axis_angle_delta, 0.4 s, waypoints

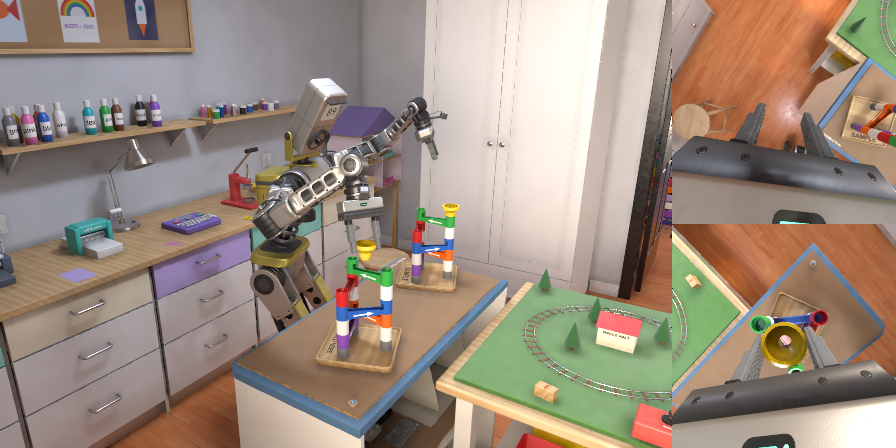R 409 -564 310, 20 -26 -94, -78 -63 0, 55. L 481 338 382, 36 10 -93, 5 -99 -9, 50. Base. Camera 699 -1779 780, -28 91 -31, 96 28 -2

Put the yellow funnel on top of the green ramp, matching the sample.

right position: 1.2 0.1 -0.2; gripper: 4.5
left position: 0.0 0.0 0.0
base: 0.0 0.0 0.0
